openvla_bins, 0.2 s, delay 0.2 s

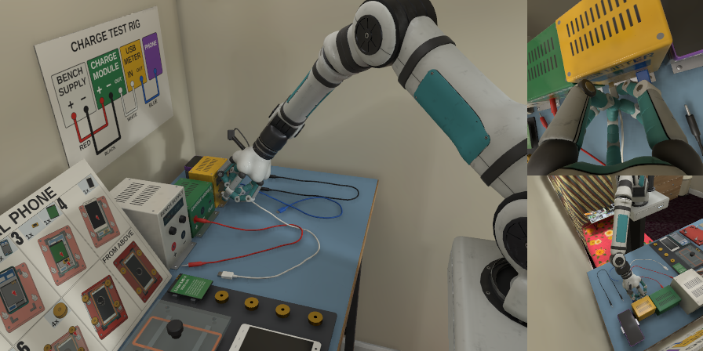R -89 47 1152, -57 70 43, 82 52 24, 0, tips 0 -1 128, 17 -6 147, 8 9 132, -9 6 132, -18 -6 146. Base. Camera 647, -4 -87 -50

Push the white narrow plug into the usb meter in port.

128 127 127 128 130 128 0 128 128 128 129 128 128 128 128 128 128 128 128 128 128 128 128 128 128
